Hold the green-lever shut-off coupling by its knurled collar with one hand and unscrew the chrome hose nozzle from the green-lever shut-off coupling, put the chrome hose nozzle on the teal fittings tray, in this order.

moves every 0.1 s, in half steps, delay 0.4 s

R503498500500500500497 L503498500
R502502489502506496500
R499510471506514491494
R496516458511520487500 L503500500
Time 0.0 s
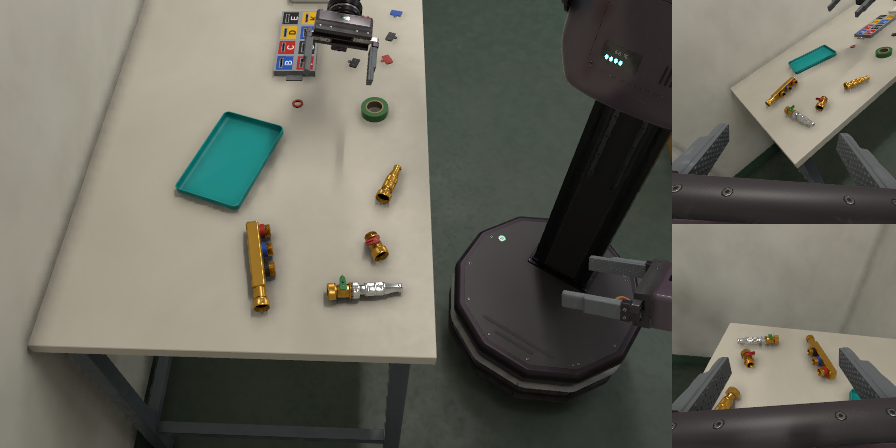C555 R495716486491525404402479504110e541632553 L578699365418538543556544570110e708673365

R497520448512524486496
R499524444513526483500
R499524444514526482497
R497522445514528482500
R497524445513528481497
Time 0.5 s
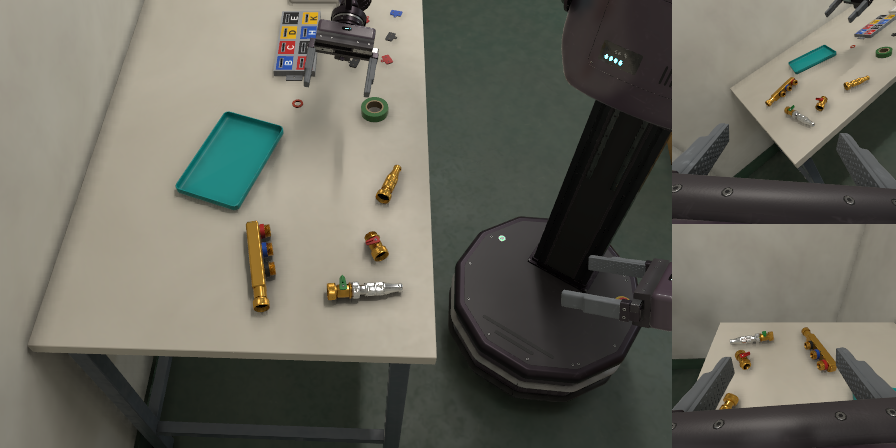C555 R494720477480533408402487517100e541628551 L578699365418538543556544570110e708673364

R499524444513526481500
R499524444514528482497
R499524444514528482500
R499524444514526482497
R500524446514528482500
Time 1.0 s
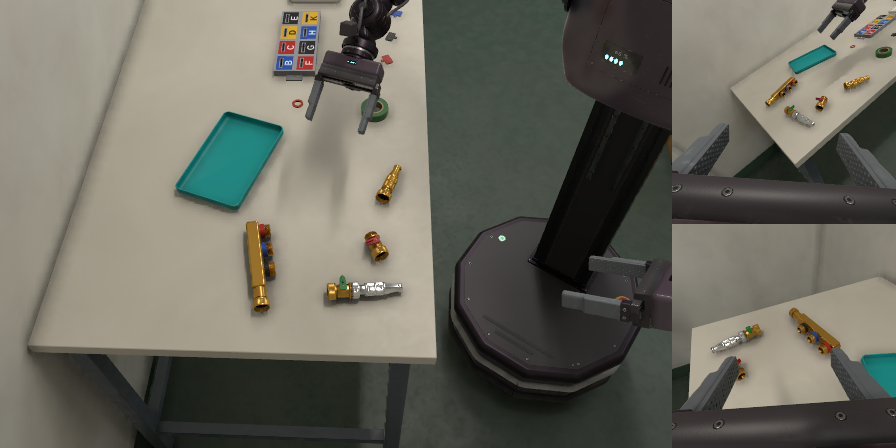C555 R493727461465549420409501541094e538628549 L578699365418538543556544570110e708673364

R500524446514528482496
R500524446514526482500
R498524447514528482497
R499524448514528482500
R501524447513528481497
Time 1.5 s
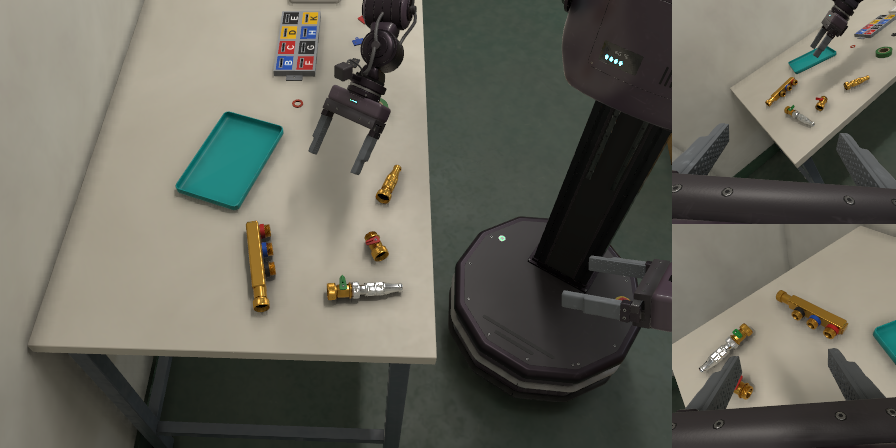C555 R492734446457564437422509562084e531636547 L578699365418538543556544570110e708673365

R501526447515528479500
R504526448516528481497
R504528448514528482500
R505528446514526482496e481570373
R507530445516526481500e483536371
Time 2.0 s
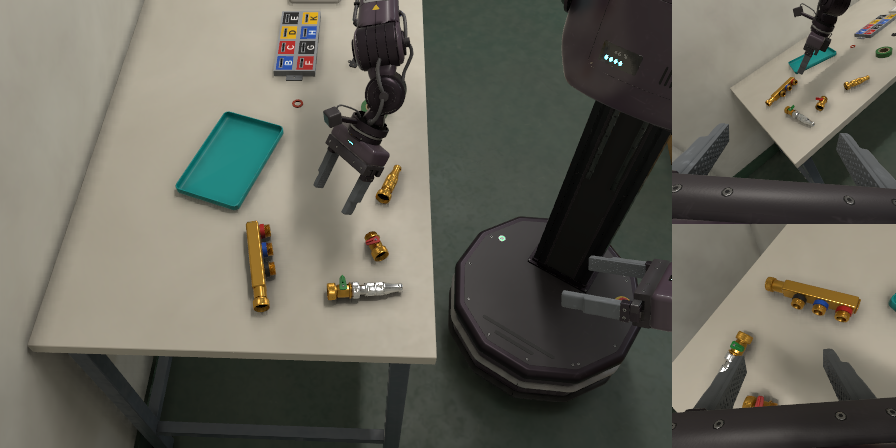C555 R491742429456580459446512583078e515671532 L578699365418538543556544570110e708673365

R507530445516526481497e485500372
R507530448514526482500e487468381
R503526450513526483497e494460390
R501520457512524486500e504466400
R503518463511520487500e512476415
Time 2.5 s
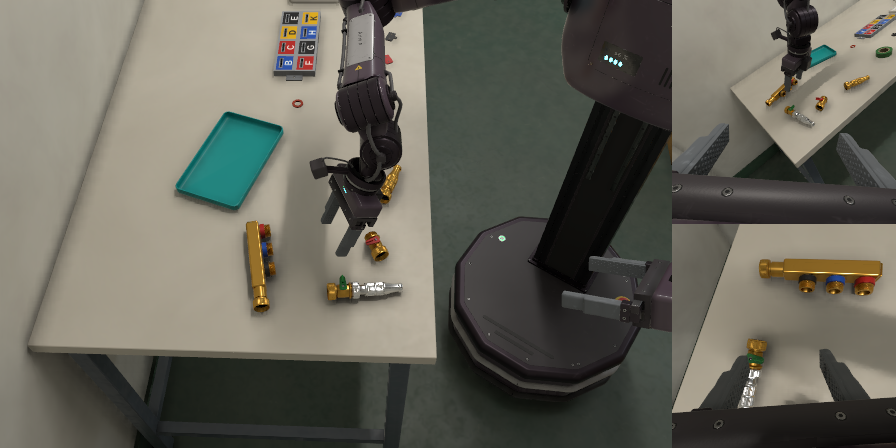C555 R492750413464592482471508595068e509686499 L578699365418538543556544570110e708673365

R503510478506514491500e511488445
R502502493
hold
hold
hold
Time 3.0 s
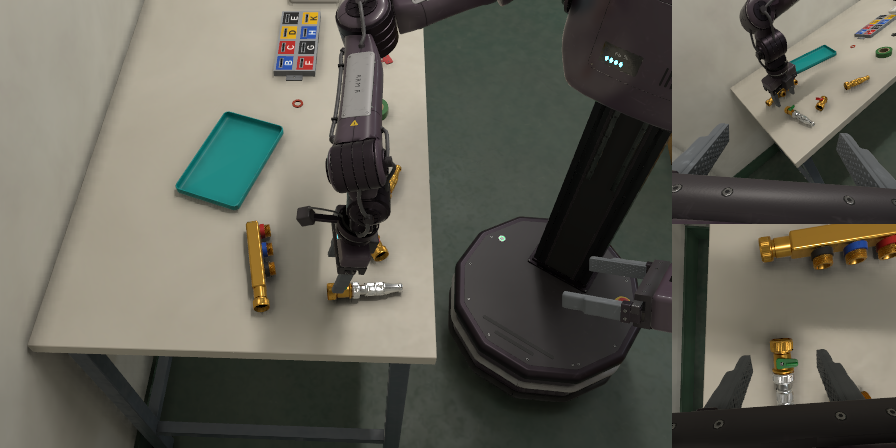C555 R493756401474597498492500600065e510678475 L578700365418537543556543570110e708673365

hold
hold
hold
R502498503
hold
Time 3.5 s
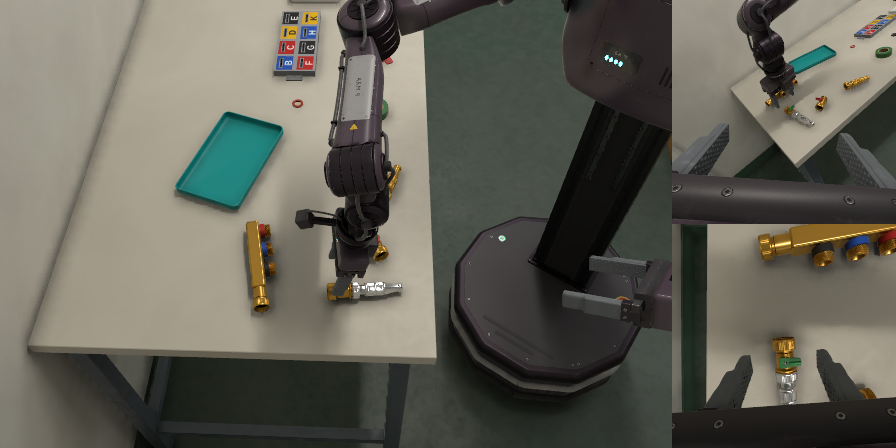C555 R493756401474597498492500600065e510678475 L578699365418538543556544570110e708673365

hold
R501504502500500500490
R496526501e502494489
R491550502e502492486
R488558501e505502484
R488556501e508514484
R494546502e509518488
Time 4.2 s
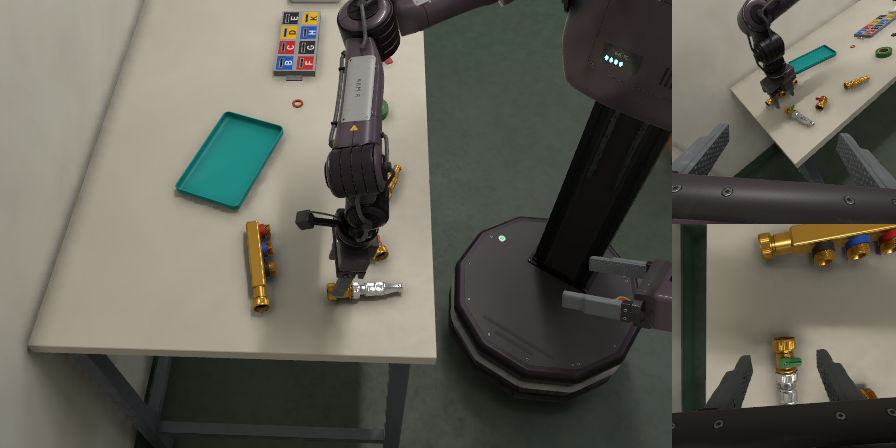C555 R492759401474597498492500600058e510678475 L578699365418538543556544570110e708673365

R497532502e507514490
R498516501
hold
hold
R501498504498500501460
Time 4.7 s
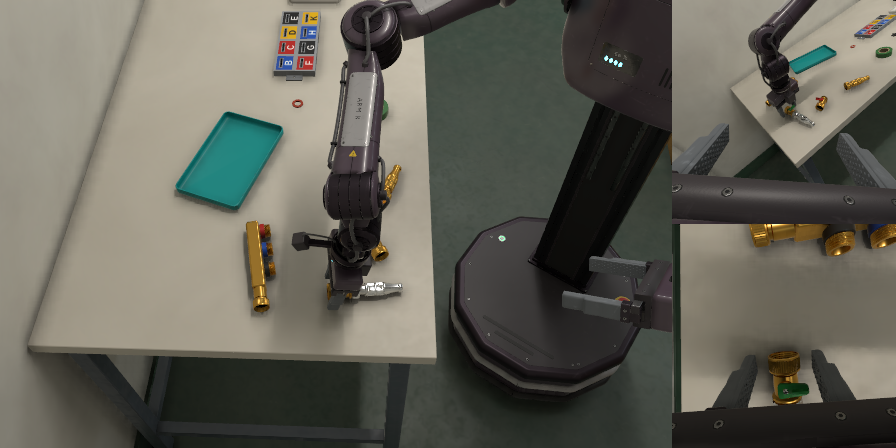C555 R490772401475597498492500600055e511680472 L578699365418537543556544570110e708673365

R501498504500500500460
R501498502500500500460
R500498500500500500460
R501498502500500500462
hold
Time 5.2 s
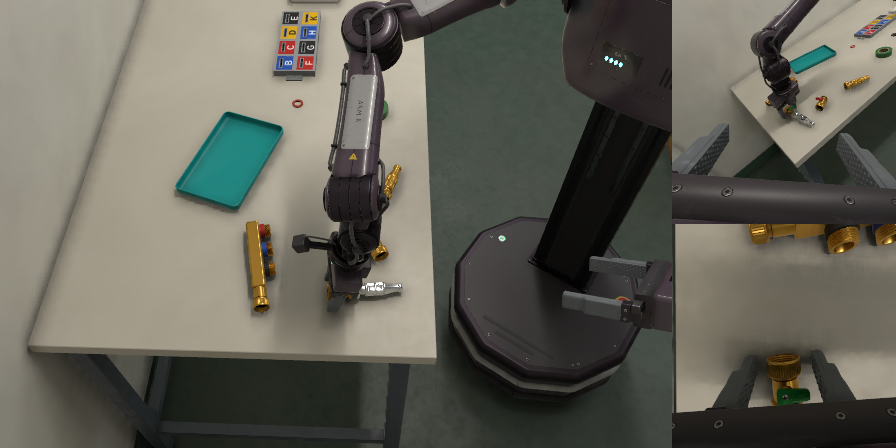C555 R490774401474597498492500600053e512681472 L578699365418538543556544570110e708673365

hold
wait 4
R501496502494498502500 L502498503500500500460
R500492500486498505500 L502498503500500500460
R500488500479498505500 L501498504500500500460
R500486497475498506500
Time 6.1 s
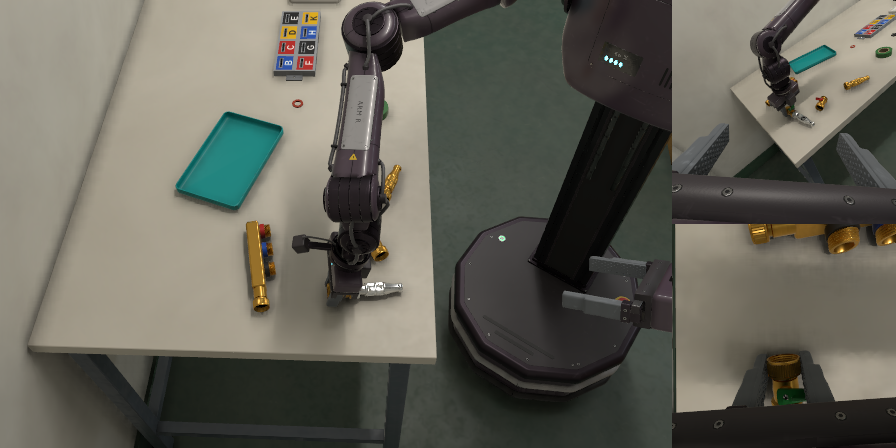C555 R490773401474597498492500600031e512681472 L578699365418538543556544570110e708673365

R500484497473496507500
R501482494469496508500 L501500502500500500460
R503482490466494508500 L503500500500500500464
R503482488466494508500
R502482486466492508500 L501498502
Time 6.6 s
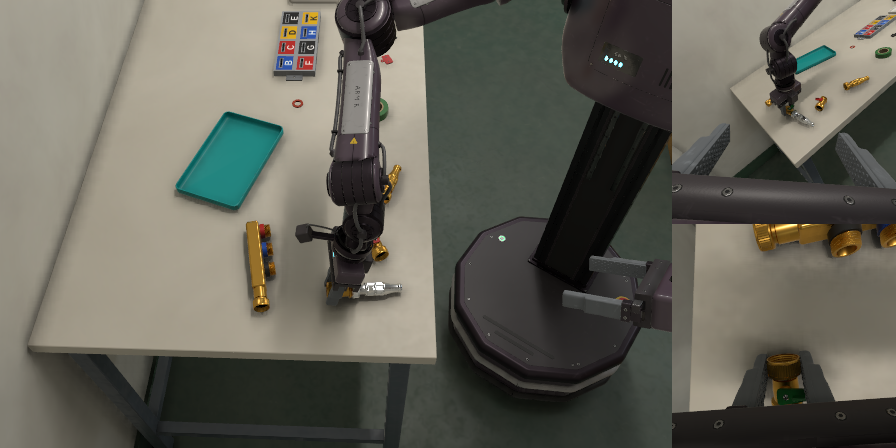C555 R489771400469593481490516598031e508680486 L578699365418537543556543570094e708673365

R502482486466492508500
R502480486466492508500
R504480485467490509500
R504480485467488509500
R504478485466488505500 L498500504500498500500
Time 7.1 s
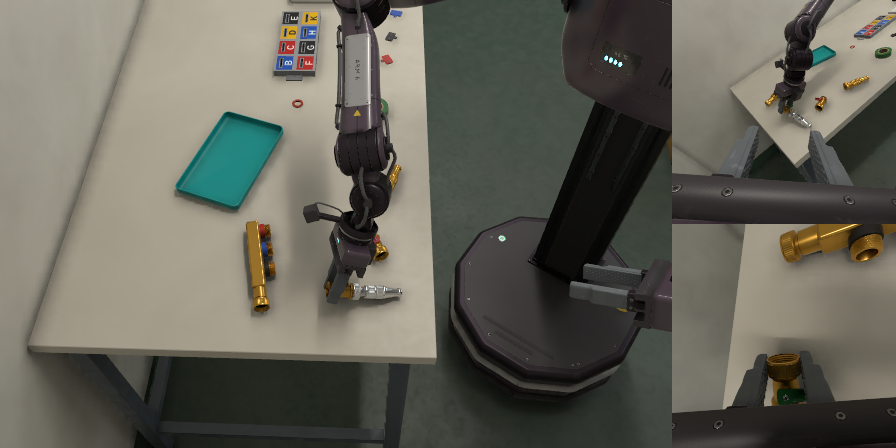C555 R490767397465582455483542589031e507680499 L578699365418537543557543570050e708673365

R505474486468490496500 L479512515501492502500
R505468486470492490500 L458526531503484500500
R508466487474492482500 L441538541507476500500
R510464490478494474500 L431542545507472500500
R512466493485498469500 L428546548507470500500
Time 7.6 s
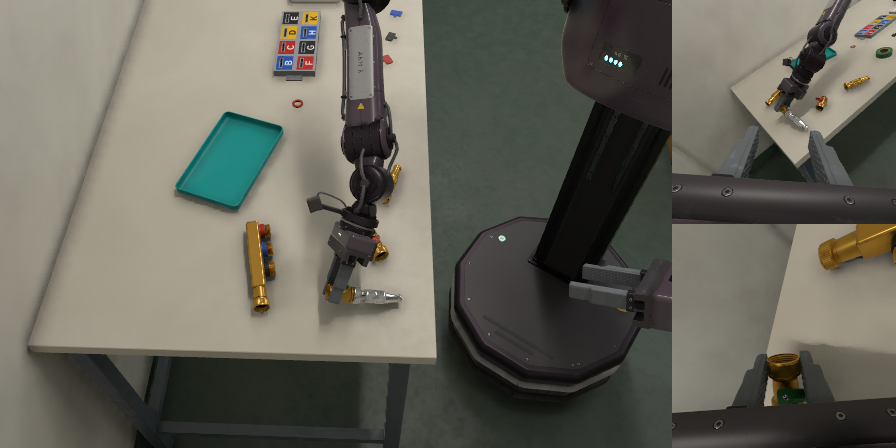C555 R490762392466559427471568568031e509681510 L577700365417537542555543571050e707674364

R515468494492500466500 L427546549507468500500
R514468492497500465500 L428546550507468500500
R512470496500502466500 L429548549507468500500
R513472498502502466500e496484498 L431546545506470501500
R516474498501500467500e496488495 L438542543506472501500
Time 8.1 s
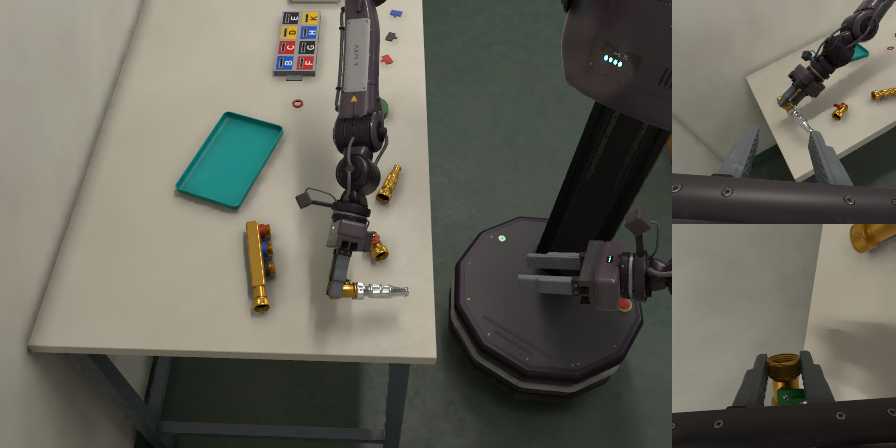C555 R493753389481548415486585551031e510680514 L559712377410536523537538585050e696686362

R513476498500500470500e498492497 L447536539506476501500
R513480501501502474500e498494497 L460528530504482499500
R510480500500502480500 L479516515503490500500
R510486500501500484500 L498504504500496500500
R507490500500500490500 L504498499
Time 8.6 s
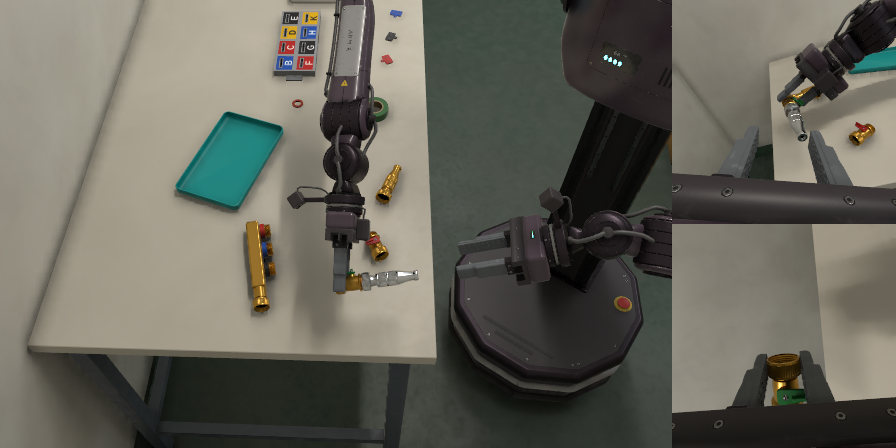C555 R496746388497552415515585551031e509676515 L539724389406535500512532594050e676703366

hold
hold
hold
hold
hold
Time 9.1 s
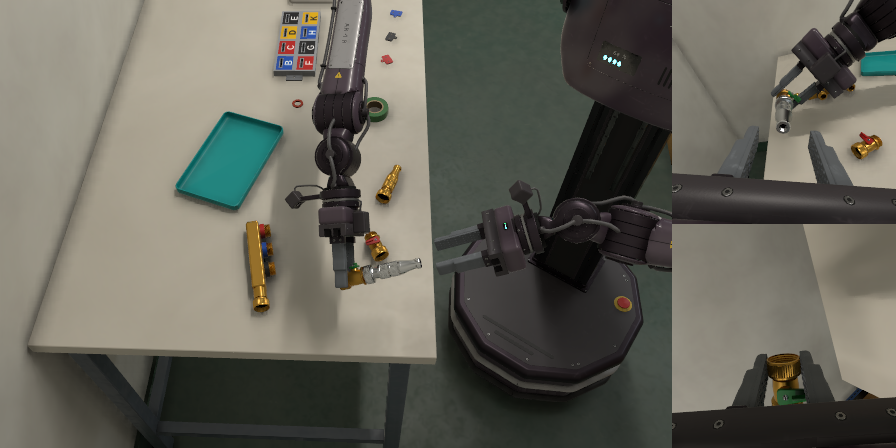C555 R497743388504553415528581551031e509675515 L535727392407536495506531595050e673706368

R506496501 L506496501
hold
R504496499
hold
hold
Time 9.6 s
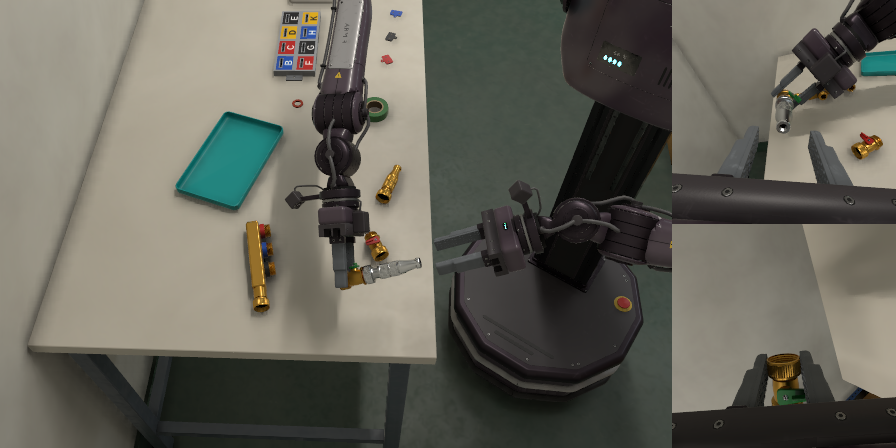C555 R497743388504553415528581551031e509675516 L535727392407536495506531595050e673706368

L479510498495504504495
L456520498491508504500
L443524497485510503500
L438524496484510502500
L442520498486506501500
L451516501487504499500
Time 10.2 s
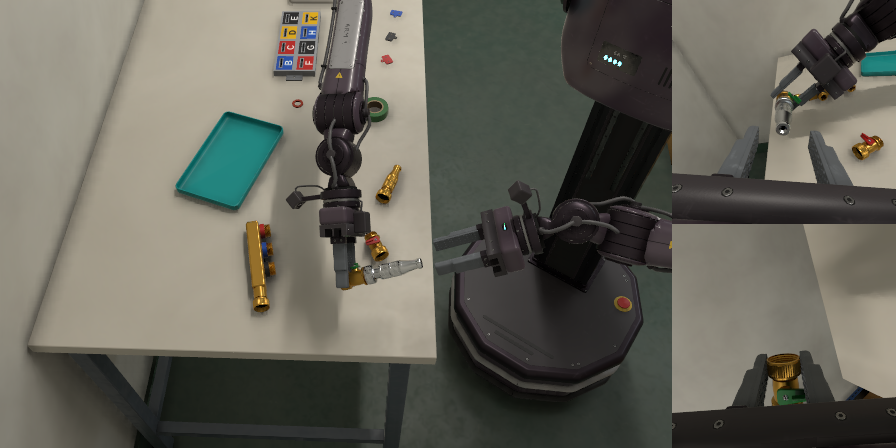C555 R498742388504553415528581551031e509675515 L531729392406534496508533594050e668706368

L463512500488504501500
L474508499491504502500
L490504500
L500500500
hold
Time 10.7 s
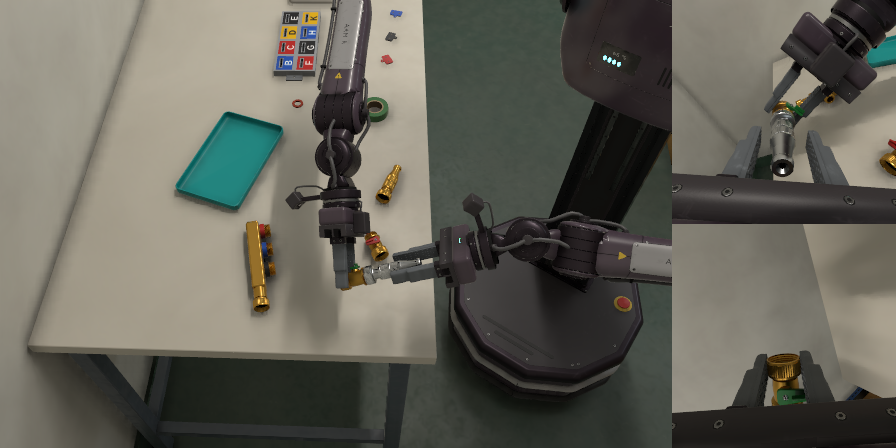C555 R498743388504553415528581551031e509675515 L515735391406533498514546588045e654707371

L503498500500500500460
L503498500500500500460
L503498500500500500460
hold
hold
hold
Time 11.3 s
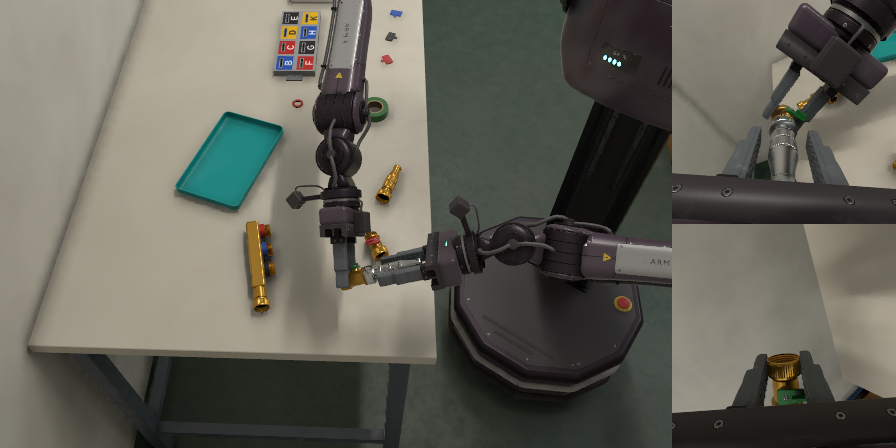C555 R498743388504552415528581551031e509675515 L512736391406533498515548586045e652706371

hold
L503498500500500500460
L503498500500500500471
hold
hold
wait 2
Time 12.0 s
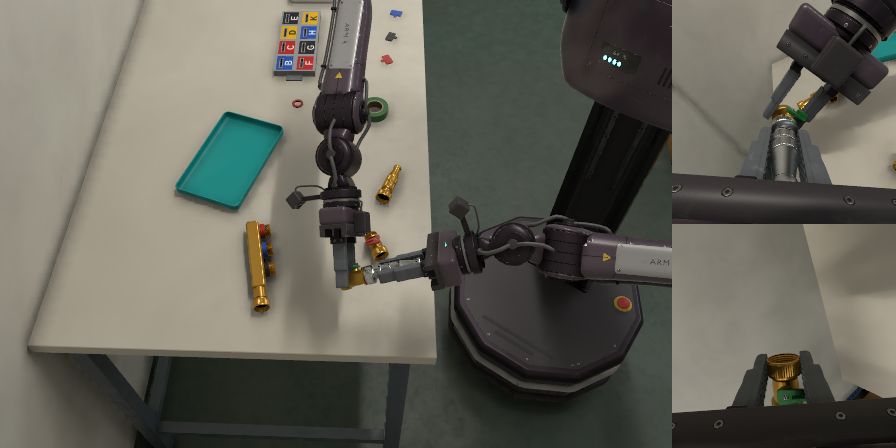C555 R498743388504553415528581551031e509675515 L512736391406533498515548586025e652706371

hold
L504498502543484501500
L504498502587470501500
L504498502603464502500
L504498502604464503500
L502498503602464504500
L504500505601466503500
L504498505604466503500
L504496505604466503500
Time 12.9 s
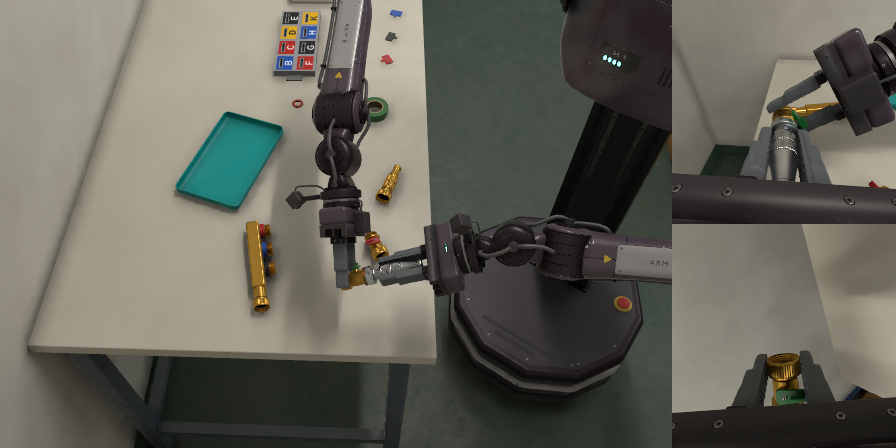C555 R498743388504553416527581552031e509675515 L512736391406533497497498600025e654714377

L504496505604464503500
L504496502602464504500e485534581
L504494505602464504500
L504494505602464504500
L504494502601466503500
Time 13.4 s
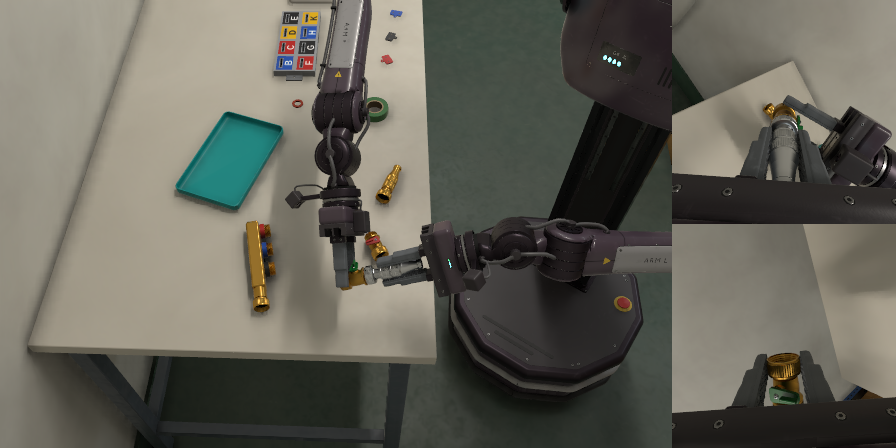C555 R498742388504553415528581552032e509675515 L512736391406533498470418548024e654726393

L504498499603466502500e474506569
L504498502601464503500e486500532
L506498501603464502500e499498498
L507500500603464502500e498498497
L506500501603466502500e496500498
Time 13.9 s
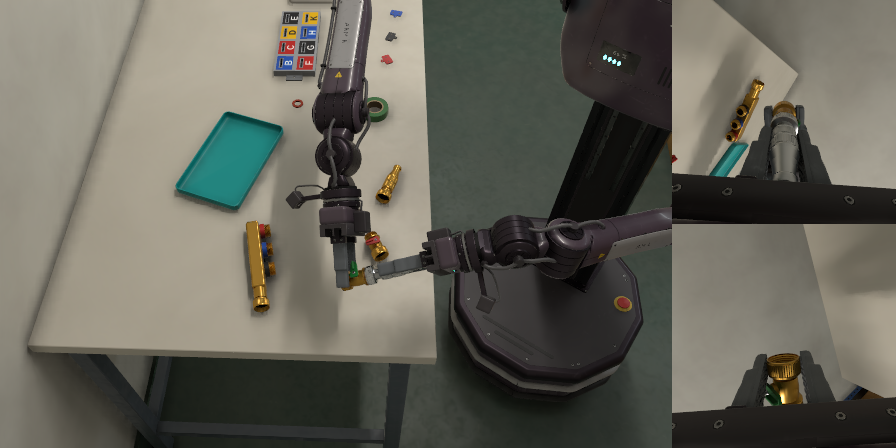C555 R498742388504553415528581552031e509675515 L513736391406533498473419449025e650733415

L505500504604466500500e494500499
L505500506604466500500e496498498
L505498506604466503500e498498497
L505498506604468503500e496498498
L505498506604468503500e496498495
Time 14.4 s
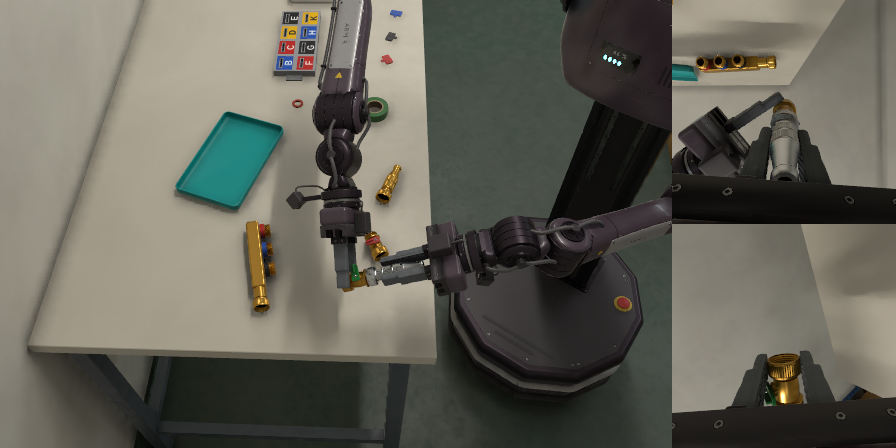C555 R498743388504553416527581552032e509675515 L513736390405532497507509401025e649733420

L505496506602466504500e496498498
L505496506602466504500e498500497
L505494504604466503500e494498499
L506494501601466503500e496498498
L504494502601464503500e498498497
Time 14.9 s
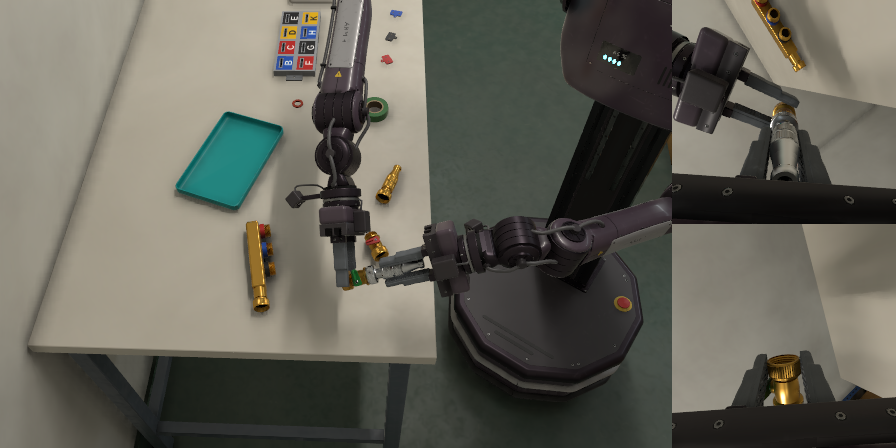C555 R498743388504553415527581552032e509675515 L513736391406533497532586460025e649733420

L504496502602464504500e497500500
L506496501597466503500e498500497
L506498501560480501500e498498494
hold
R500496500
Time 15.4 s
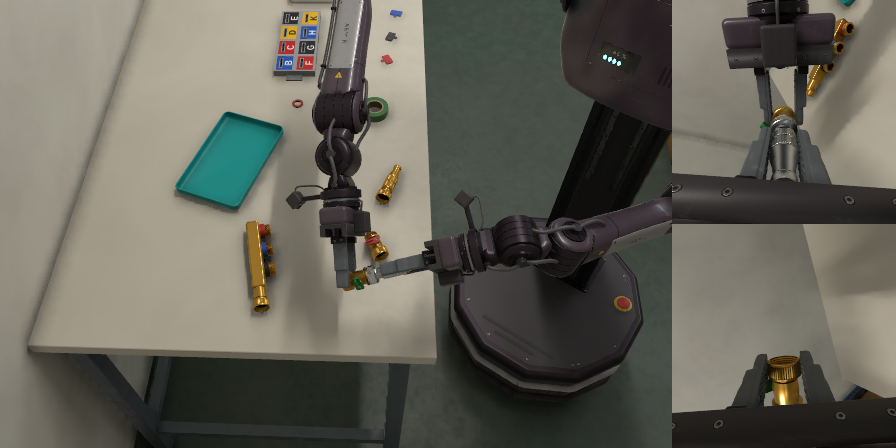C555 R498743388504553415528581552031e509675515 L513735391406533497525577558025e649733420

hold
R500496500498500501517
hold
hold
hold
L504496499500500500500
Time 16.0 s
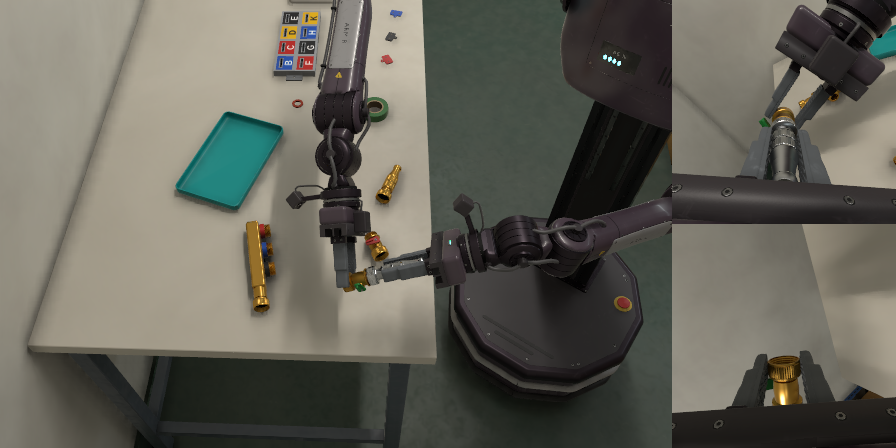C555 R498743388504553415528581552031e509675515 L514735391405532497515551585024e650733420

hold
L503494500493502500500
L501494502458514501500
L503496500426526500500
L504498499412532498500e518486420
